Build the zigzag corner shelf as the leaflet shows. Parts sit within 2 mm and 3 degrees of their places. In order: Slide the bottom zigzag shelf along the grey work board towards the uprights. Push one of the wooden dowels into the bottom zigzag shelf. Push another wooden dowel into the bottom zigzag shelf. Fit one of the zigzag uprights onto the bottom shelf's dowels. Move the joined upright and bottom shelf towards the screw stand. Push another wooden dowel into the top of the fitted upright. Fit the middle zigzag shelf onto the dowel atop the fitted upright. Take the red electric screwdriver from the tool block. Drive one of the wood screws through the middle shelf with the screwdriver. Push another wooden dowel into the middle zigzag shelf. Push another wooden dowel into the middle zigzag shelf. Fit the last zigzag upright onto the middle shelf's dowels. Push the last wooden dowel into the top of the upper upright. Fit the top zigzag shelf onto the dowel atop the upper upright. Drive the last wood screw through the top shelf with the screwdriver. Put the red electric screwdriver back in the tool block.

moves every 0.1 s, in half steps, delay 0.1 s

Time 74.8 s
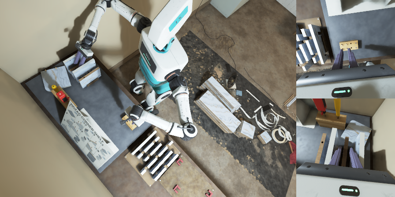C569 R417794404459583461431500573034e467724501 L520786301500600500430500572019e590718275

R501548502
R501528502
hold
hold
R500500500500500500466
R500500500
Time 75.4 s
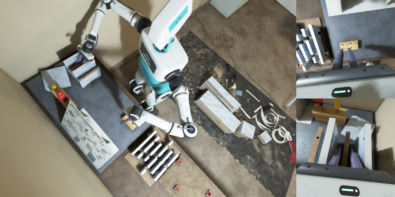C569 R417802404459582461431500573034e466727500 L520786301500600500430500572019e590718275

hold
hold
hold
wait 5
R499498498
hold
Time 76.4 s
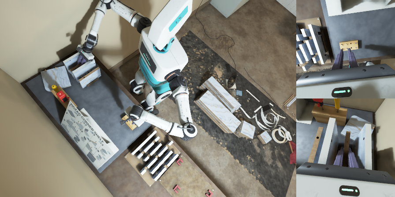C569 R417802404459582461431500573017e466727500 L520786301500600500430500572019e590718275

hold
hold
R502468499
R500436500
R496414496
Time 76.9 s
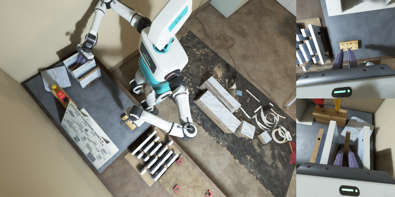C569 R417798404459582461431500573017e466726500 L519786301500600500430500572019e590718275

R486410485
R461422461e481464458
R437442440
R420464424
R413478416
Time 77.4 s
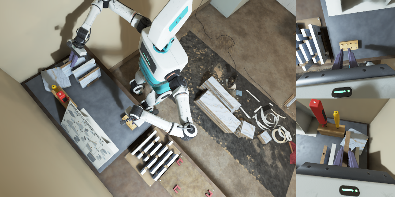C569 R406778394460583461431500572017e463718492 L520786301500600500430500572019e590718275

R408486414
R405484417498504505500
R396472438496514511500
R388460468495524516500e497496412
R385460512492534520500e502490445
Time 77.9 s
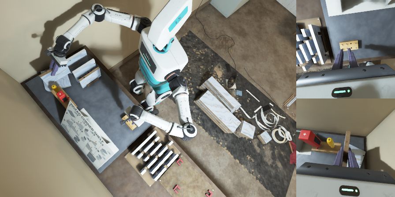C569 R380773374454581463436499577017e456719462 L519786301500600500430500572019e590718275

R394476552494540519500e502498477
R428518585498532505500e499512512
R466558597502520490500
R483578600504512485500
R490572588504510485500
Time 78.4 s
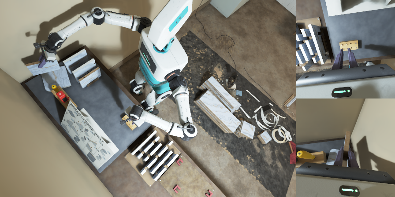C569 R361777392443579475458499591017e455720457 L519786301500600500430500572019e590718275

R495562558502506490500
R498546528502502495500
R500524509
R501506502
hold
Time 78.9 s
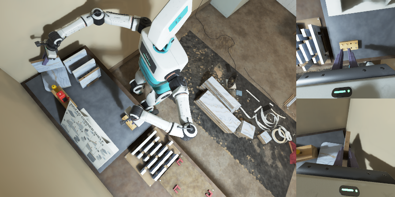C569 R360790402448583478461500592017e455727462 L519786301500600500430500572019e590718275

hold
hold
R500506509
R498514519500502500500
R499518516
R499516507
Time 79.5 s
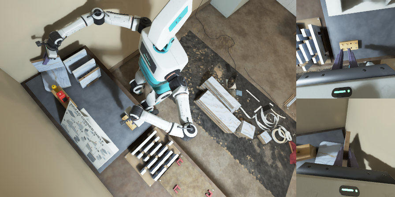C569 R359792405448583479462500592017e455727463 L519786301500600500430500572019e590718275

R500514500
R502512499
hold
hold
R500504500
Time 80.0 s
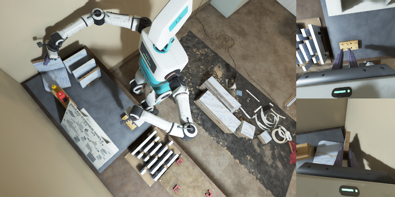C569 R359795405447582479462500592017e455729464 L520786301500600500430500572019e590718275

hold
hold
R502512499
R502522499
R500528500
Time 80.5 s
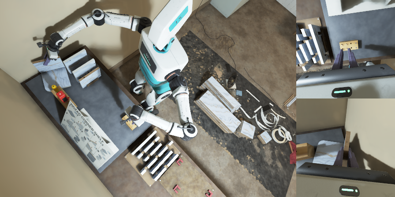C569 R359795405447582479462500592017e455729464 L520786301500600500430500572019e590718275

R500534500
R500540500
R500546500
R500552500
R500558500
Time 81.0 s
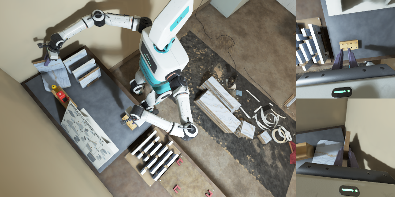C569 R359797405448582478462500592017e455731463 L520786301499600500430500572019e590718275

R500556500
hold
hold
R500526500
R500504500
R500498500
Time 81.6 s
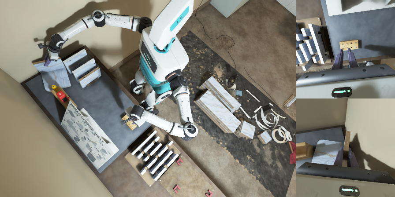C569 R359798405447582478462500592017e455731463 L520786301500600500430500572019e590718275

hold
hold
hold
hold
R499468503
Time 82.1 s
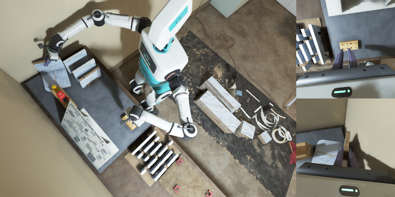C569 R359798405448582478462500592017e455731464 L519786301500600500430500572019e590718275

R496438504
R496412502
R502408499
R502406499
R503408496
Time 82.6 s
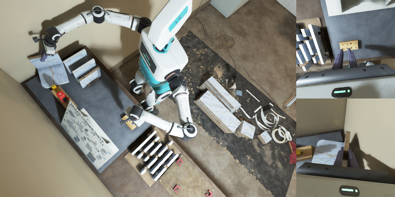C569 R359781406448583479462499592017e455724464 L519786301500600500430500572019e590718275

R504408496
R504408496
R504410498
R503410496
R504410498
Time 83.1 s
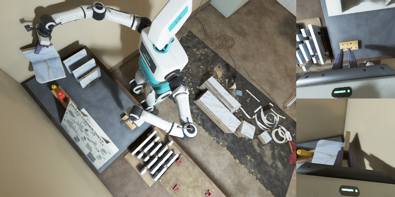C569 R360757405448583479462499592017e456714461 L519786301500600500430500572019e590718275

R512414496
R538440490498498501500
R568470484498496501500e510474569
R586486484497496499500e511478577
R601486479498496496500e517478565
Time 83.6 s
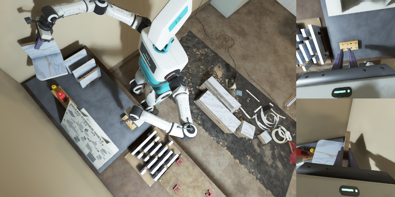C569 R370741403447582479460498592017e459705464 L519786301500600500430500572019e590718275

R615484472498494496500
R621482469499494498500
R620482472499494498500
R619488470498494496500
R620498467498494496500
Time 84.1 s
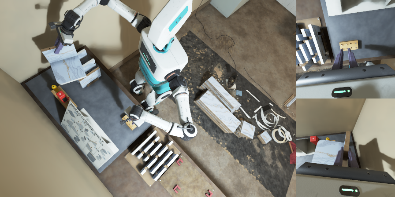C569 R400737395448582476456498590017e463700478 L519786301500600500430500572019e590718275

R618512464498494496500e510486511
R613528462499492498500e507488501
R607544458499492498500e499494489
R598560458498494496500e494500479
R586574457498494496500e489506470
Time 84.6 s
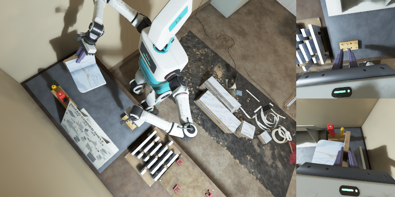C569 R430745385450582473451499587017e465696479 L519786301500600500430500572019e590718275

R577584457501492497500e485512461
R566590458501492497500e482518451
R560596459498494496500e482524446
R558598460498494496500e481532440
R556596461500494496500e484532436
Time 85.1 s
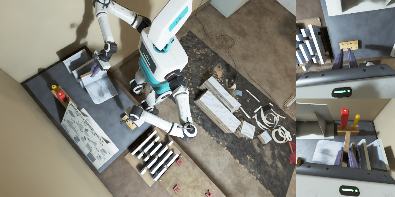C569 R449770373451582470446499584017e461700466 L519786301500600500430500572019e590718275

R551592463501494497500
R543582470499494498500
R527564482
R511546495
R504530500
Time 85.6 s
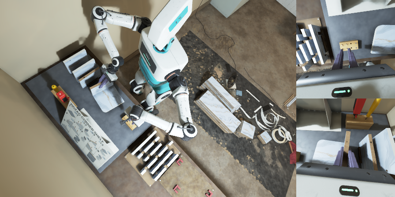C569 R459793365453582468443499582017e458710449 L519786301500600500430500572019e590718275

R503520501
R500514500e498506501
R500510500e500502500
R503504501e499502503
R501504502500500500523
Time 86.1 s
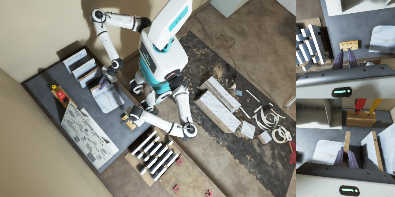C569 R459798365454582467443500582017e457714448 L520786301500600500430500572019e590718275

hold
hold
hold
hold
hold
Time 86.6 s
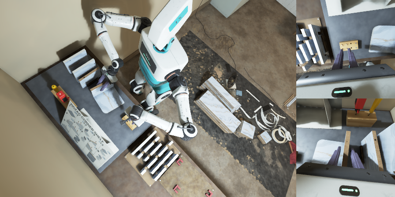C569 R460798365454583467443500582040e457714448 L520786301500600500430500572019e590718275

hold
hold
R514474511 L498524501
R528448520501498502500 L496552502
R532432520505492506500e511450513 L496570502500502500500
R527432513511484513500e517442503 L496576502
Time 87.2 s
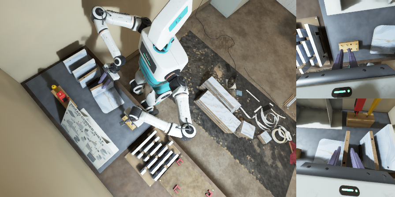C569 R464791368453582467441499581040e458711450 L519793301500600500431500572019e589720275

R510446497515472522500e521450488 L498564501
R494466483521464530500 L500544500
R485476474526458534500 L500522500
R482480473526456534500 L500508500
R483482475524458535500
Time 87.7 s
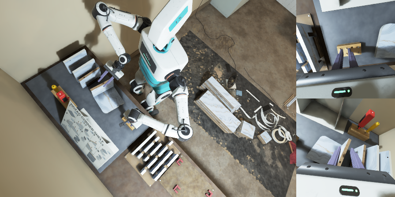C569 R464780365444575466424469556040e463699446 L519806301500600500431500572019e587723274

R485482474524458535500
R487480473525458532500e521470483
R485480474525458532497e521470488
R485480474524458535500e518474491
R487482473524456535500e517478494
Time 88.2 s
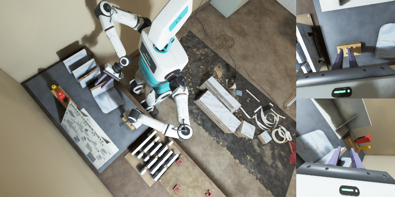C569 R460774358436565458425435513040e467692440 L519806301500600500431500572019e587723274

R488482472525456532500e516476496
R488480470525458532500e517476498
R488480470524458535500e517478498
R488482472524458535500e516478501
R488480472523458533500e515476504
